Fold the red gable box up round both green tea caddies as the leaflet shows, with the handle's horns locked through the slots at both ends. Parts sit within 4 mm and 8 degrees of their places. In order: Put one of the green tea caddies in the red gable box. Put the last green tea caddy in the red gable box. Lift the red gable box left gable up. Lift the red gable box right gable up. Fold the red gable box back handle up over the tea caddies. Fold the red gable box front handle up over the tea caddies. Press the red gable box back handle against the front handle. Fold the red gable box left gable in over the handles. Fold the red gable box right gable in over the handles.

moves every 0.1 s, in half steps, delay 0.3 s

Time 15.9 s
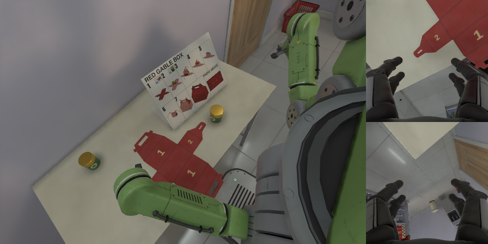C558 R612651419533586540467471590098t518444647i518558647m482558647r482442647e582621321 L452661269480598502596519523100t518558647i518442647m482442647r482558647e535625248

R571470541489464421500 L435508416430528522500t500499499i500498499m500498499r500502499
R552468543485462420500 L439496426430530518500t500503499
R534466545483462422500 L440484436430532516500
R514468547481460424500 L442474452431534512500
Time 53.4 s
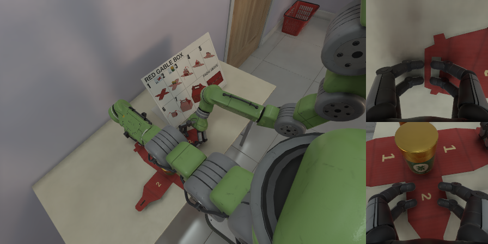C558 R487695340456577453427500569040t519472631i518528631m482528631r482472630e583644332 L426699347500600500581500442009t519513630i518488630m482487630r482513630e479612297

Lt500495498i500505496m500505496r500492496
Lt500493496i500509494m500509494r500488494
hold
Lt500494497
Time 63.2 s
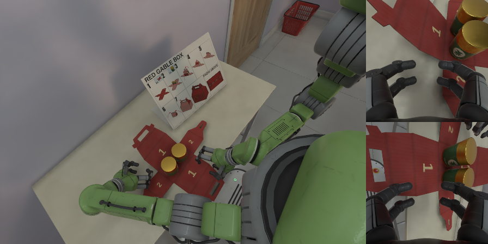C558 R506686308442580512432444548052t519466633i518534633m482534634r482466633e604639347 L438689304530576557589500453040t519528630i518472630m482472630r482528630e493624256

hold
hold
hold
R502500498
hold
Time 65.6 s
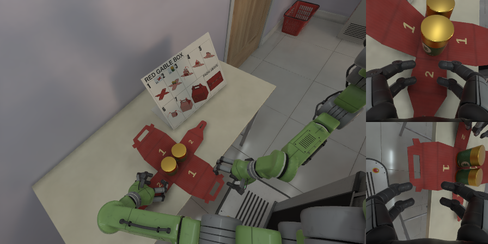C558 R523686297442580512432444548052t519466633i518534633m482534634r482466633e620639336 L454688292530577557589500454040t519528630i518472630m482472630r482528630e510624245

R502518500 L502510500
R504538498 L506518499
R504552498 L506522499
R500556500 L504522500
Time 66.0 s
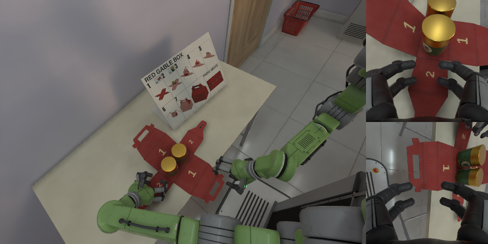C558 R522687297442581512432444548052t519466633i518534633m482534634r482466633e620639335 L453689293530577557589500454040t519528630i518472630m482472630r482528630e509624245

R489544509 L502518500
R476524518 L502514500
R472508522 L500510500
R476502520 L502508500
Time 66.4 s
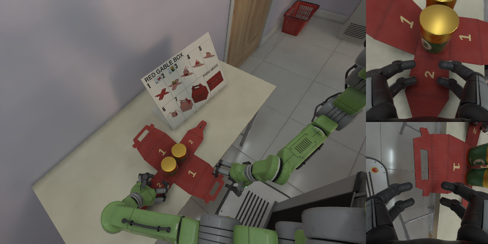C558 R522698297442581512432444548052t519466633i518534633m482534634r482466633e620641335 L454694293530577557589500454040t519528630i518472630m482472630r482528630e509626245

R487498513 L504506498
Lm500500501
hold
hold
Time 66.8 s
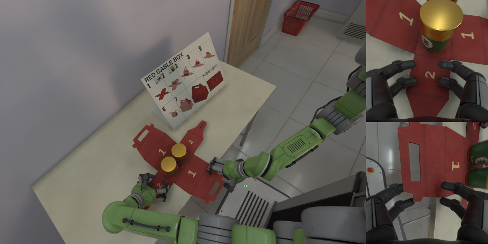C558 R516700301442581512432444548052t519466633i518534633m482534634r482466633e620642331 L454695293530577557589500454040t519528630i518472630m482472630r482528630e508626245

R500484498498500500500 Lr500499501
R500470500496500500500
R500460502496502500500
R498454504494502499500
R493446505492502501500 Lm500500501r500499501
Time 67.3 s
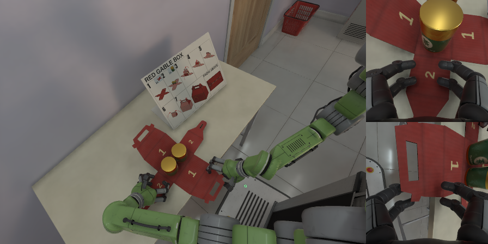C558 R516699302442581511432444548052t519466633i518534633m482534634r482466633e620641331 L454695293529577557589500454040t519528630i518472630m482472630r482528630e509626245

R489440509488504501500
R485442515484506501500 Lm500500502r500499502
R482446518480508500500
R480452520478510500500
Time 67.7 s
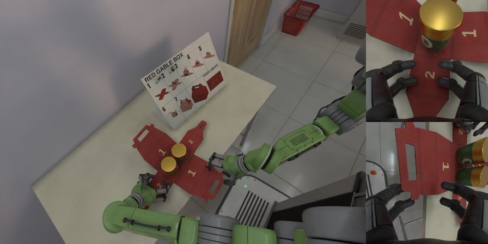C558 R515689302442581508433447551052t519466633i518534633m482534634r482466633e621640330 L454695293529577557589500454040t519528630i518472630m482472630r482528630e509626245

R478456524478510498500
R478462526478512498500
R475464528478514498500
R473468530480514498500
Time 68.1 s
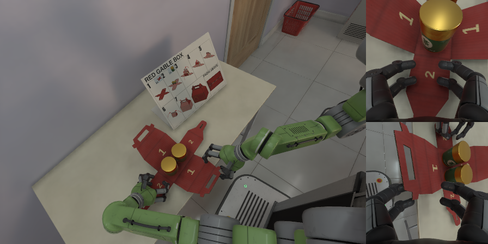C558 R512678306442581500436454562052t519466633i518534633m482534634r482466633e621639326 L454695293529577557589500454040t519528630i518472630m482472631r482528631e509626245

R471472529480514496500t500501500
R471476529480516494500 Lm500501500
R469478531480518494500
R469482533482516494500
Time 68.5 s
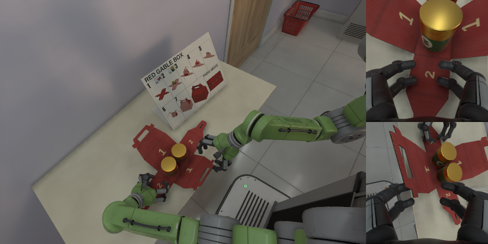C558 R507670311443582492442466574052t519465633i518534633m482534634r482466633e617639321 L454695293529577557589500454040t519528630i518472630m482472631r482528631e509626245

R467484533485516493500
R465488533487516493500t499502500 Lr500500501
R465490531487514493500 Lr500500501
R467494531487512491500t500501499 Lr500499500
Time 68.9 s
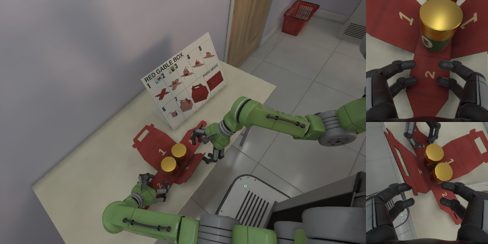C558 R500666317445583487450480584052t519466633i518534633m482534634r482466633e607639319 L454695293529577557589500454040t519528630i518472630m482472631r482528631e509626245

R469496527489510491500 Lr500499500
R476498522493508493500
R483498514494506495500
R491498507 Lm500499500r500499500
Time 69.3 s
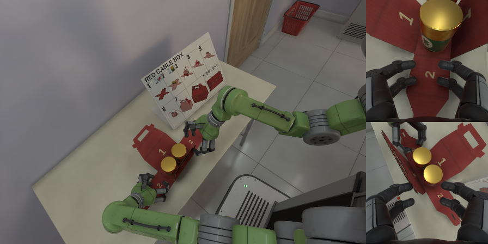C558 R493664324449584484458491590051t518467633i518534633m482534634r482466633e596638321 L454695293529577557589500454040t519528630i518472630m482472631r482528631e509626245

R500500502500502498500
hold
Rt500500501 Lr500499501
Lm500500501
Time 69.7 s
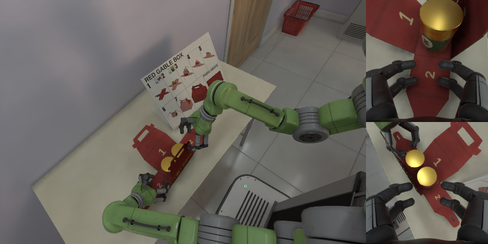C558 R489664327451585482461497592051t518466633i518534633m482534634r482466633e590637322 L454695293529577557589500454040t519528630i518472630m482472630r482528630e509626245

R500500500
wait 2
L504484498
L500462500500500500500m500500501
L474446518496502504500
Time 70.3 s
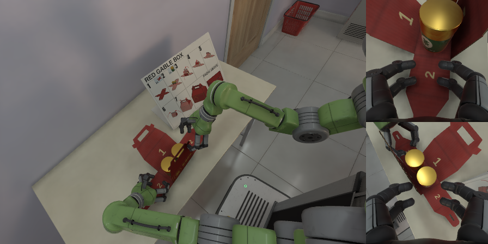C558 R489664327452586483462497592052t518466634i518534633m482534634r482466633e590637322 L454695293529577557589500454040t519528630i518472630m482472630r482528630e509626245

L450446540489504505500
Rt500500499 L426458557485506507500
L418474565483506508500
L414480566483506510500
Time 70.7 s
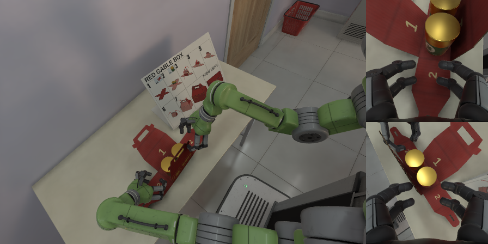C558 R489664327452586483462497592052t518466634i518534633m482534634r482466633e590637322 L450688295529579555588500453040t519528630i518472630m482472631r482527631e508624246

Rt500501500 L420482565485506513500
L448486563487504511500
L482490561491502507500
L513492555495500506500
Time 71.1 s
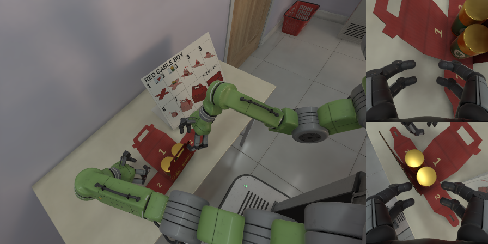C558 R489664327452586483462497592052t518466633i518534633m482534634r482466633e590637322 L433683308527586544586499449040t519528630i518472630m482472631r482527631e491615255

L530492547
L534482523500510504500
L532470501498520502500
L530460483498528502500
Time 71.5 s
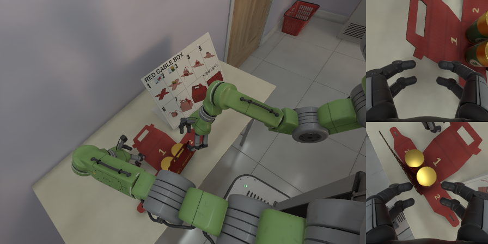C558 R489664327452586483462497592052t518466633i518534633m482534634r482466633e590637322 L430681320524589538585499447040t519528630i518472630m482472631r482527631e483608265

L531458473496534502500
R498500502 L533458467496538504500
R494502503500500498500 L535460465496538504500e514496495
R491502507498500496500 L537466465496538502500
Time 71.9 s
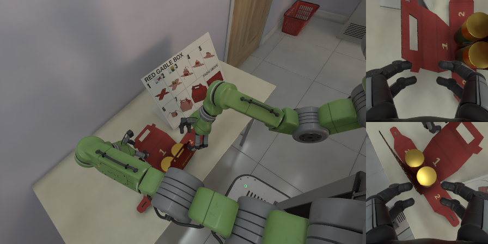C558 R489664327452586483462497592051t518466633i518534633m482534634r482466633e590637322 L436675320528590533576500435040t519528630i518472630m482472631r482527631e487608266

R489502509499500494500 L538470463496540502500
R489504509 L540476463496540504500
R489502507500502496500 L542482464498538504500
R493502505500502496500t501500500 L542488464498534502500
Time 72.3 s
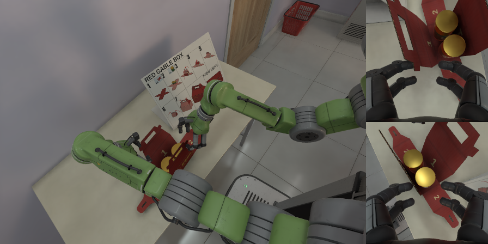C558 R488664329453587482461499592052t518466633i518534633m482534634r482466633e588636323 L443667313532592523556501417040t519528630i518472630m482472631r482527631e492607264

R496500504500498498500 L541492466498526502500i500501500
R496500502500490498500e483502506 L541496468498516502500i500501501r500501500
R494500499500482500500 L537498473498510502500
R492498499500474500500 L522498484
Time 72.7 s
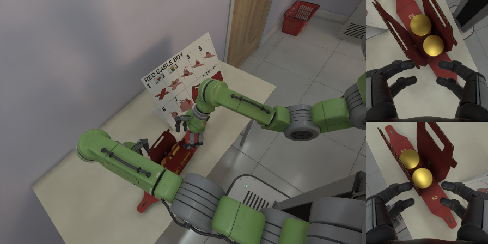C558 R485665330456588482462500592052t519466633i518534633m482534634r482466633e584635324 L451664305533593513534501406040t519528630i518471630m482472631r482527631e498606262

R490498501500468500500 L509500495i500502500
R488498501500464500500
R490500499500464500500 L502500500
R490498497500466500500 Li500501499
